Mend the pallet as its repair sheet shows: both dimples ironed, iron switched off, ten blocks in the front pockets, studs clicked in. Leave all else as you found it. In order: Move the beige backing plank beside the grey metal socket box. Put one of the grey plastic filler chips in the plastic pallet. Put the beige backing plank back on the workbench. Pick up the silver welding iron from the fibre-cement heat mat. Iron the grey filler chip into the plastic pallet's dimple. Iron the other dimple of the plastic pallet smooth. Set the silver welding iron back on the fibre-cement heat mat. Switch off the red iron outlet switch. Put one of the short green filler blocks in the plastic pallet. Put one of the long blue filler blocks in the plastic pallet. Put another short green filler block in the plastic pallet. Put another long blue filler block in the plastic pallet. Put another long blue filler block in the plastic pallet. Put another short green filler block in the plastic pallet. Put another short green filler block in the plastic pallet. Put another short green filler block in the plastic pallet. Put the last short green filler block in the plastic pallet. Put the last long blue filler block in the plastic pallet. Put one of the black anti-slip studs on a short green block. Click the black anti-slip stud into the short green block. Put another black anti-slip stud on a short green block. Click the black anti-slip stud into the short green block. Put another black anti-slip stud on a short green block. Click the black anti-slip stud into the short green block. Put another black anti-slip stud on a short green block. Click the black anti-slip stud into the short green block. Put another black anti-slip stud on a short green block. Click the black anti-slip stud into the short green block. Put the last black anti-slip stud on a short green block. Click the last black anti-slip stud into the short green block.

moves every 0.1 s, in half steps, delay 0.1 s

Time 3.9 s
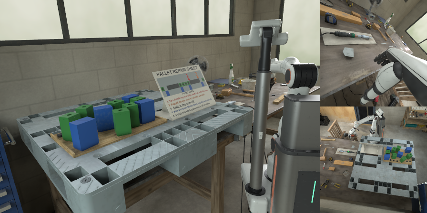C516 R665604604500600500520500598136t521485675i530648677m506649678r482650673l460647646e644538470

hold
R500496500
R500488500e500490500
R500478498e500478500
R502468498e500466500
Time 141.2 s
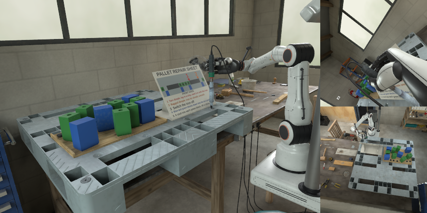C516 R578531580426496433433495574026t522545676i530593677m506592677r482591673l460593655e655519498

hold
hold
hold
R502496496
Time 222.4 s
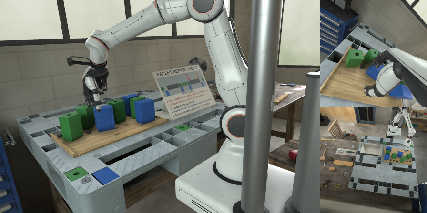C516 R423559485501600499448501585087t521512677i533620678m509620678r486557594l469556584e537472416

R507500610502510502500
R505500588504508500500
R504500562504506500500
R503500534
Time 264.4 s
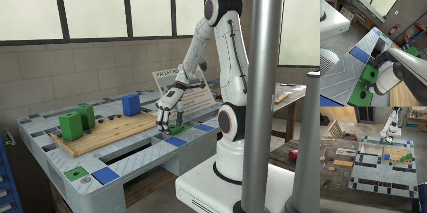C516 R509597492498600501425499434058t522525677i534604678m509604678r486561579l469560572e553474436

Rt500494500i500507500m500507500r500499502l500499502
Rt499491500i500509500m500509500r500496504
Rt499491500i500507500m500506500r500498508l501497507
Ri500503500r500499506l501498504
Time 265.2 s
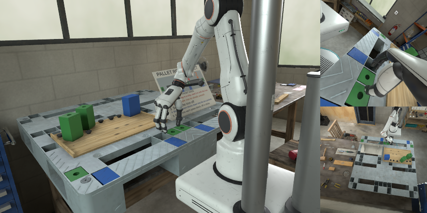C516 R506591493499600500424500434079t521514677i534615678m509614678r486558590l470555583e552473434

R418450516500516498500t500498500r500500503l500500501
R410456517500520500500r500500503
R406460517500522502500
R406462517500522502500
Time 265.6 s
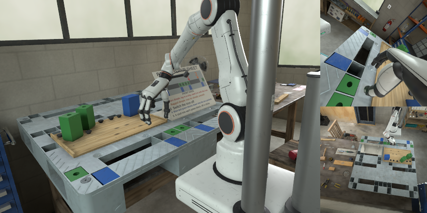C516 R490583496501600500417501444086t521512677i534620678m509620678r486557593l469555584e550473434

R406460517502522504500
R406460517502522504500
R407460519502522504500
R407462519502522504500
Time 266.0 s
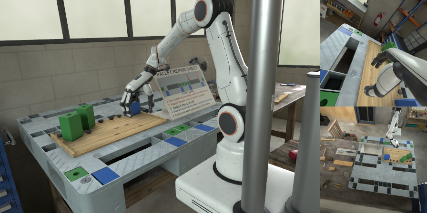C516 R466574501502600499408501460087t521512677i534620678m509620678r486557593l469555584e543475436

R409462519502522504500
R408460517502522504500
R408460517502522504500
R407460519502522504500
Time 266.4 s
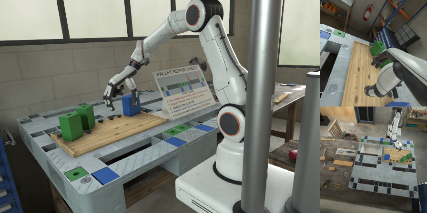C516 R448567504502600499404501473087t521512677i534620678m509620678r486557593l469555584e538477438

R407466519502522504500
R405472519502524504500
R403480519504524504500
R403488519504522504500
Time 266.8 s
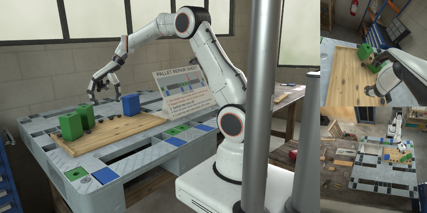C516 R425560509502600499400502493087t521512677i534620678m509620678r486557593l469555584e526484442

R401496519502522504500
R401500521502524504500
R413502519504520504500
R434500514504514504500
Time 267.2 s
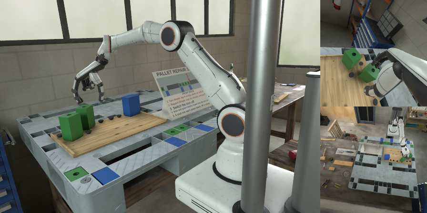C516 R404560513502600499400502509087t521512677i534620678m509620678r486557593l469555584e514494448

R460500511502510504500
R478500507502506504500
R490498504
hold
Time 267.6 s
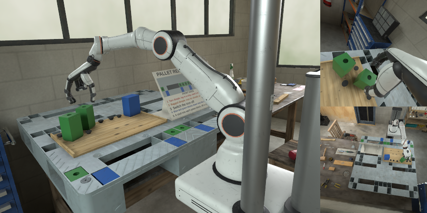C516 R397560515501600499401501513087t521512677i534620678m509620678r486557593l469555584e509499449

hold
hold
hold
hold
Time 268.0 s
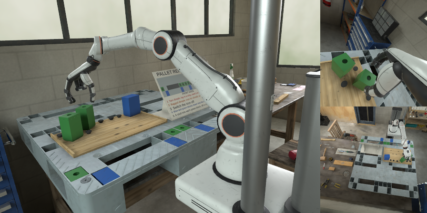C516 R397560515500600500401500513087t521512677i534620678m509620678r486557593l469555584e509499449

R506498502
hold
hold
hold
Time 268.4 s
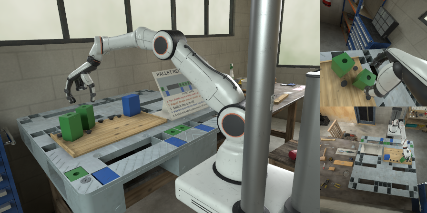C516 R397560515500600500401500513087t521512677i534620678m509620678r486557593l469555584e510498449

R502506502500502500500
R502516504500504500500
R502526506500504500500
R502530506500504500500
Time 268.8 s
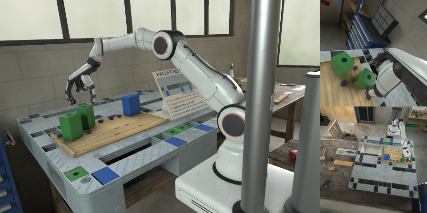C516 R397562516500600500401500515087t521512677i534620678m509620678r486557593l469555584e510499449

R504532504
R504530500t500504500i500497500m500497500
R504522500t500509500i500492500m500491500
R502514500t500513500i500488500m500488500
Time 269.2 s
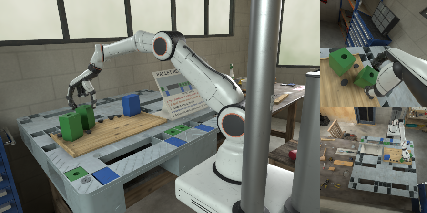C516 R397570516500600500401500516079t521516677i534617678m509616678r486557593l469555584e509499449

Rt500511500i500488500m500487500
R504500500t500510500i499488500m500489500
Rt500497500i499494500m500494500
Rt500498500i500499500m500499499
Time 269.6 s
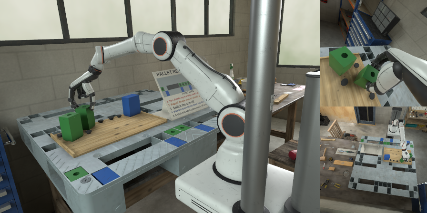C516 R397571517500600500401500516058t521525677i534603678m509603679r486557593l469555584e509499449

R502496498t501512498i500496499m499495498r500500498l501500499
R502480498t502526495i499489497m499489496r500500496l501501496
R506460498t503534492i498484496m499484494r500500496
R522442493500496500500t502531493r500500496l501501496
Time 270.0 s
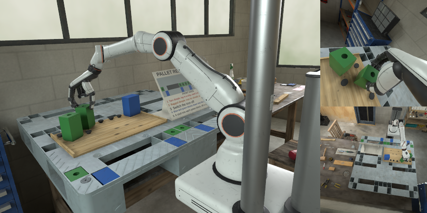C516 R397569516500600500401500516055t521527676i534603678m509603678r486557591l470556582e509499449

R542438487500490500500t502532493i498482496m500482495r500500496l501501497
R569460476500482500500r500500496l501501497
R591486467500478500500t502531493i499484497m499484496r500501496l500501497
R603500463498474500500t502530494i499485497r499501496l500501497
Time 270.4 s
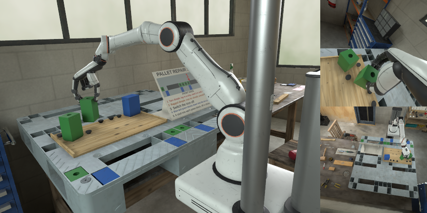C516 R408559513500600501400500507054t521526676i533602678m509601678r486557586l470557577e516492446

R603502465498474498500t502528494i499486497m499486496r499501496l500501497
R601502465498474498500t501527495i498487497r499501496l500501497
R603502461498474498500t501525495m500487496l500501497
R605502463498474496500r500502498
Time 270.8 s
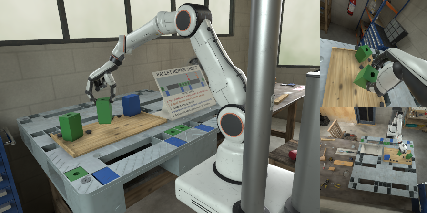C516 R429560505499600501401499488054t521526676i533602678m509602678r486559581l469559573e530481439

R601502463496474496500t501524496i499488498r500502499
R601504463496472496500m500488497r500502499
R601502463498474496500
R603502463498474496500i499489498
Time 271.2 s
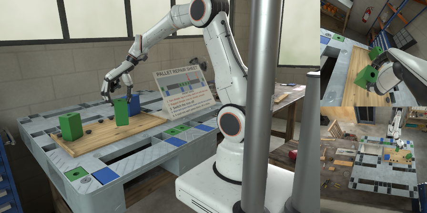C516 R451561497498600501405499469054t521526677i533601678m509602678r486561579l469559572e541474432

R603502463496474496500t502523496
R601504465496474494500t502522496i499490498m499489497
R601504463498474494500t501521496
R601502463498472496500
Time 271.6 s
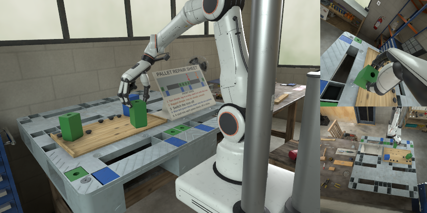C516 R475562488498600502414500449055t521526677i534602678m509602678r486561579l469559572e551470422

R601504463496474496500
R595510467496476494500
R583518469496478494500
R549522480
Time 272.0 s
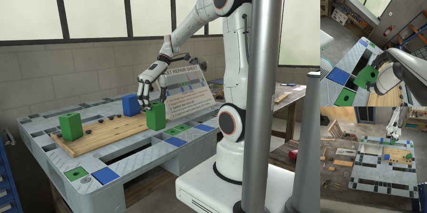C516 R493563482498600501423499436055t521526677i534602678m509602678r486561579l469559572e556469417

R518524493498496496500
R502518500498498496500
R500510500
hold
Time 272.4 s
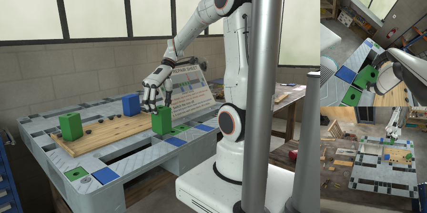C516 R497568480500600500426500433055t521526677i534602678m509602678r486561579l469559572e556469417

R502500500500500498500
hold
hold
hold
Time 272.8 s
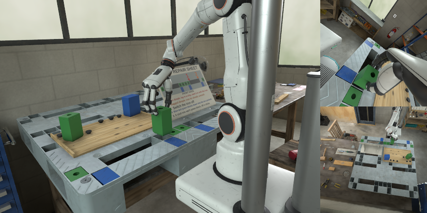C516 R497568480501600500426500433055t521526677i534602678m509602678r486561579l469559572e556469417

hold
hold
R498498498
hold
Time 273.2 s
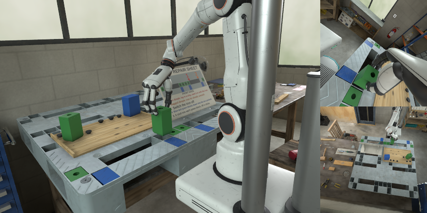C516 R497568480500600500426500433055t521526677i534602678m509602678r486561579l469559572e556469417

R500498498
hold
hold
R502510502500500502500
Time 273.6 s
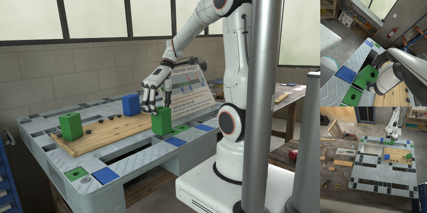C516 R497568480500600500426500433055t521526677i534602678m509602678r486561579l469559572e556469417

R502524504
R502532502
R502532500
R500542500
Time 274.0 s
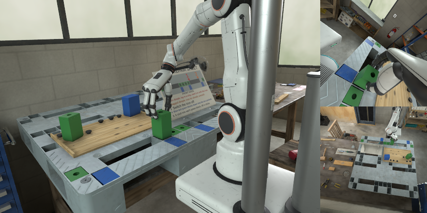C516 R497574480500600500426500433055t521526677i534602678m509602678r486561579l469559572e555469419

R500556500
R502572498
R502576498
R502566498
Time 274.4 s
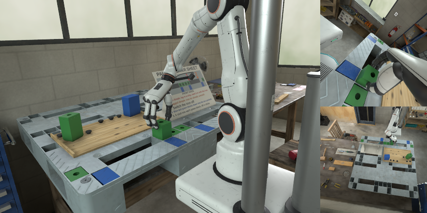C516 R497587480500600499426500433055t521526677i534602678m509602678r486561579l469559572e553470424

R502548500t501515498i499493499m500492498
R502528500t500505499i500497499m500497499
R502512500t500499500i500501500m500501500
Rt500499500
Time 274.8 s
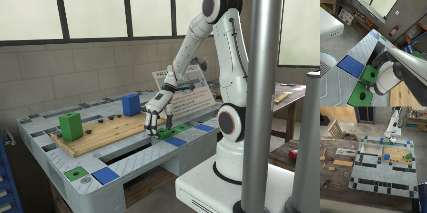C516 R497597481500600499426500433056t520525677i534602678m509602678r486561579l469559572e550472430

R502498498t500499500i500502500m500502500
Rt500498500i500502500m500502500
Rt500495500i500507500m500507500r500499502l500499502
Rt501495500i500509500m500509500
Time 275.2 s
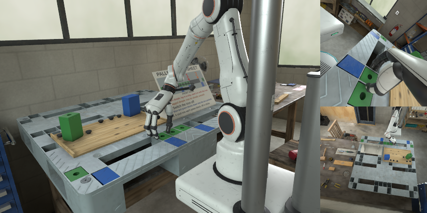C516 R497597480500600500426500433061t520523677i534605678m509605678r486561579l469559572e550472430

Rt501498500r500497509l501497507
Rr500498506l501498504
R492484500l501498508
R480462501r500500503
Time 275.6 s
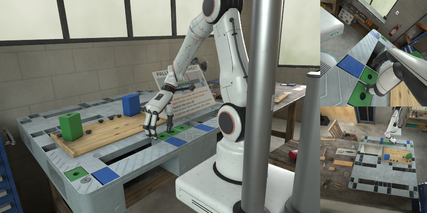C516 R496596481500600500426500433072t521519677i534613678m509613678r486558587l469556579e550472430

R456446499500508500500t500495500i500506500m500506500l501499505
R432444498500518500500t500493500i500507500m500507500r500500503
R412446501500526500500r500500503
R406450501500530500500r500500503l500500501
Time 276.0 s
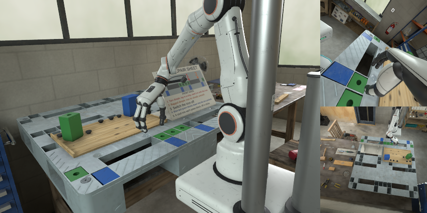C516 R485586481501600500420500440083t521514677i534619678m509619678r486558590l470555584e550471426

R404454501500532502500r500500503
R404454501500532504500
R406454501502532504500
R404454501502532504500
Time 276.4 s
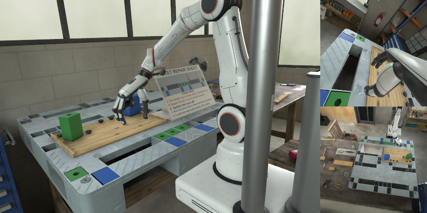C516 R461575481502600499407502463086t521513677i534620678m509620678r486557594l469555585e547471423

R406454501502532504500
R404454503502532504500
R406456503502532504500
R404456501502532504500
